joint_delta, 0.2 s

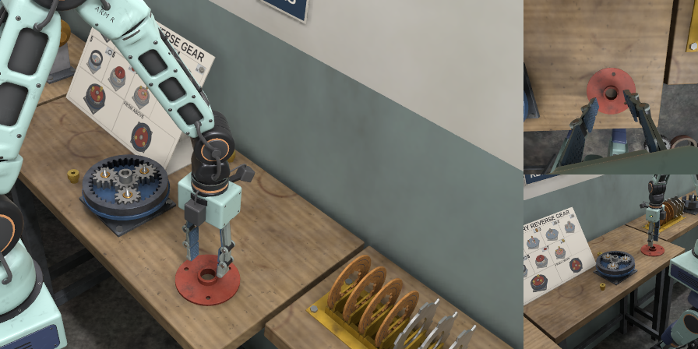R joints -13 23 -21 129 16 30 -43, 393 -36 64, 0 0 -100, 38 -93 0, 58. Torso joints 399. Base. Camera -28 -714 934, 48 61 -64, 82 -57 7

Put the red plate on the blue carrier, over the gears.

R500503501498501500500500
